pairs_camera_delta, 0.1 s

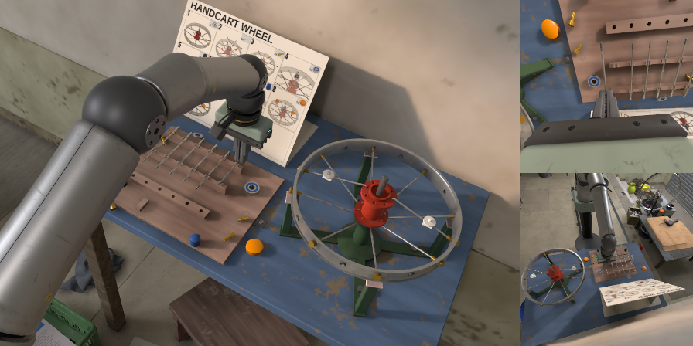R -40 -37 1120, -7 64 77, -87 -42 27, 1. Camera 916, 9 -66 -75

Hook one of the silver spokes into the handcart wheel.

position x=+33 y=-4 z=-44 rotation rx=+2.6 ry=+1.4 rz=-0.9 grip=-1
